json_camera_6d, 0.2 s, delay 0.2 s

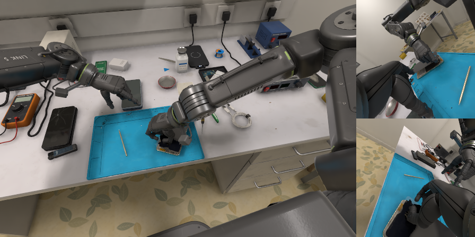R -55 68 536, -1 66 75, -96 -22 17, 6, tips 15 26 90, 15 51 92, 5 38 53, -8 36 48, -18 35 43. L -169 -44 547, 28 61 74, -95 9 28, 60, tips 13 11 103, 13 -88 104, 5 -37 62, -9 -34 55, -18 -33 50. Base. Head -17 52. Camera 497, 0 -61 -79
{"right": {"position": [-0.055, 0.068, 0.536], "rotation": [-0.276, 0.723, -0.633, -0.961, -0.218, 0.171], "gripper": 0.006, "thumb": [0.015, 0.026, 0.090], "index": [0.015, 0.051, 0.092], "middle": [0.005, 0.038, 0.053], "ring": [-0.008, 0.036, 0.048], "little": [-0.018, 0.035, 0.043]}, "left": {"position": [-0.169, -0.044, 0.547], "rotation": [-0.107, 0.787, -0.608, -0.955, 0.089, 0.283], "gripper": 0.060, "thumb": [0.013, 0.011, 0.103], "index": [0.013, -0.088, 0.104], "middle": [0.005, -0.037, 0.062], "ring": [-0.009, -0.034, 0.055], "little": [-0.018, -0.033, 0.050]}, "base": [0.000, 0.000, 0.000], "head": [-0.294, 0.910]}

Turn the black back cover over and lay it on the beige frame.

{"right": {"position": [-0.054, 0.068, 0.536], "rotation": [-0.276, 0.723, -0.633, -0.961, -0.218, 0.171], "gripper": 0.000, "thumb": [0.015, 0.030, 0.088], "index": [0.015, 0.046, 0.089], "middle": [0.005, 0.038, 0.053], "ring": [-0.008, 0.036, 0.047], "little": [-0.018, 0.035, 0.043]}, "left": {"position": [-0.169, -0.044, 0.547], "rotation": [-0.107, 0.787, -0.608, -0.955, 0.089, 0.283], "gripper": 0.060, "thumb": [0.013, 0.011, 0.103], "index": [0.013, -0.089, 0.103], "middle": [0.005, -0.037, 0.062], "ring": [-0.009, -0.034, 0.055], "little": [-0.018, -0.033, 0.050]}, "base": [0.000, 0.000, 0.000], "head": [-0.296, 0.909]}
